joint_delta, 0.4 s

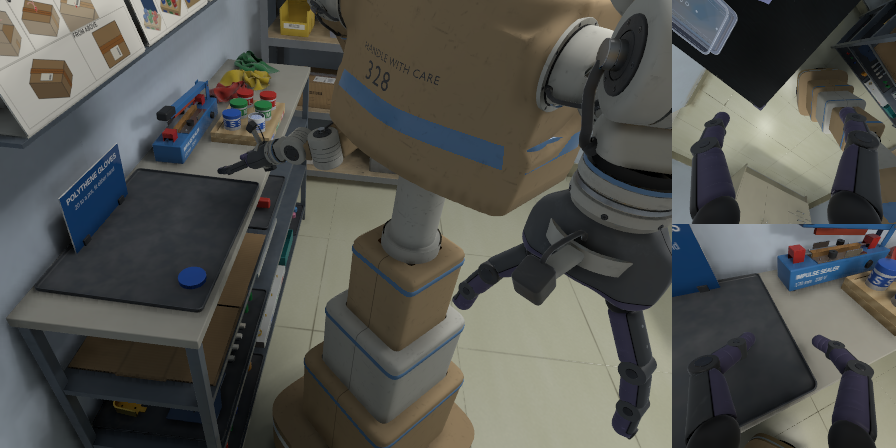R joints -37 -8 -4 116 66 -18 97, 155 -487 88, 30 -81 -51, -94 -34 0, 67, tips 0 -42 146, 0 41 146. L joints -19 147 18 107 -58 45 -130, 348 399 418, 0 0 -100, 0 -100 0, 126, tips 0 75 146, 0 -74 147. Torso joints 660. Base. Camera 638 462 722, -53 -58 -62, -77 63 6

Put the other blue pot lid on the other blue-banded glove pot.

R490525419485416538477499t500500500i500500500 B500500500
